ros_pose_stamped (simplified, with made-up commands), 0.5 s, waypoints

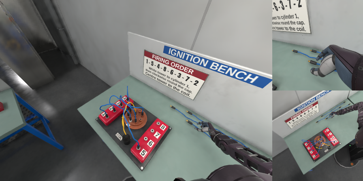R 348 -490 902, 55 42 -72, 62 -79 2, 17, tips 12 19 104, 13 60 105, 6 37 62, -8 34 56, -18 33 50. Base. Camera 128 -23 1568, 68 -15 -71, -22 -98 0
pose: {position: {x: 0.3481, y: -0.4898, z: 0.9025}, orientation: {x: -0.876, y: -0.306, z: -0.354, w: 0.115}}
gripper: {position: 0.0170}
thumb: {thumb_x: 0.0124, thumb_y: 0.0186, thumb_z: 0.1043}
index: {index_x: 0.0125, index_y: 0.0599, index_z: 0.1054}
middle: {middle_x: 0.0055, middle_y: 0.0365, middle_z: 0.0622}
ring: {ring_x: -0.0081, ring_y: 0.0340, ring_z: 0.0555}
little: {little_x: -0.0179, little_y: 0.0329, little_z: 0.0504}
base: {forward: 0.0000, left: 0.0000, turn_left: 0.000}

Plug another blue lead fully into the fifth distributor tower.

pose: {position: {x: 0.3769, y: -0.5277, z: 0.8679}, orientation: {x: -0.891, y: -0.278, z: -0.343, w: 0.107}}
gripper: {position: 0.0172}
thumb: {thumb_x: 0.0124, thumb_y: 0.0185, thumb_z: 0.1041}
index: {index_x: 0.0123, index_y: 0.0605, index_z: 0.1053}
middle: {middle_x: 0.0047, middle_y: 0.0370, middle_z: 0.0621}
ring: {ring_x: -0.0081, ring_y: 0.0340, ring_z: 0.0551}
little: {little_x: -0.0177, little_y: 0.0329, little_z: 0.0504}
base: {forward: 0.0001, left: -0.0002, turn_left: 0.000}
